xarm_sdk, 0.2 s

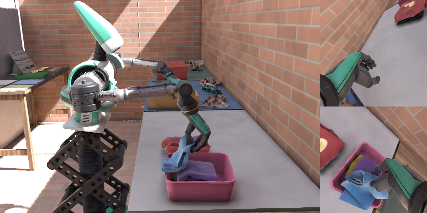R 458 -485 153, -34 1 -94, 94 -5 -35, 3, tips 8 31 124, 21 47 125, 9 52 126, -12 46 122, -28 49 109. L 450 336 140, 10 -9 -99, -73 67 -14, 33, tips 15 -23 124, 21 -70 125, 4 -71 126, -13 -71 122, -28 -73 109. Base. Camera 348 -1543 600, 0 96 -27, 100 0 -2
right.set_servo_cartesian([458.2, -484.6, 152.9, -159.8, 0.1, 87.3])
right.set_gripper_position(30)
right.move_thumb(8.4, 31.2, 124.4)
right.move_index(21.2, 47.5, 124.7)
right.move_middle(8.9, 51.7, 126.4)
right.move_ring(-12.1, 46.0, 121.6)
right.move_little(-27.7, 49.1, 109.3)
left.set_servo_cartesian([449.8, 336.5, 140.3, -172.1, 0.0, -132.3])
left.set_gripper_position(288)
left.move_thumb(15.1, -23.1, 124.3)
left.move_index(20.9, -70.4, 125.3)
left.move_middle(3.9, -70.9, 125.6)
left.move_ring(-12.6, -70.8, 121.6)
left.move_little(-27.8, -72.6, 109.5)
base.move(0.0, 0.0, 0.0)

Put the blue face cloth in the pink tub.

right.set_servo_cartesian([466.0, -485.6, 148.7, -159.3, 0.3, 87.2])
right.set_gripper_position(0)
right.move_thumb(19.9, 72.6, 104.9)
right.move_index(18.3, 27.1, 113.6)
right.move_middle(5.2, 39.4, 119.8)
right.move_ring(-11.2, 42.0, 119.6)
right.move_little(-27.7, 49.8, 109.3)
left.set_servo_cartesian([449.6, 336.6, 140.3, -172.1, -0.1, -132.3])
left.set_gripper_position(291)
left.move_thumb(15.1, -22.3, 124.5)
left.move_index(21.1, -70.8, 125.3)
left.move_middle(4.2, -71.0, 125.6)
left.move_ring(-12.5, -70.5, 121.9)
left.move_little(-27.7, -72.7, 109.4)
base.move(0.0, 0.1, 0.0)
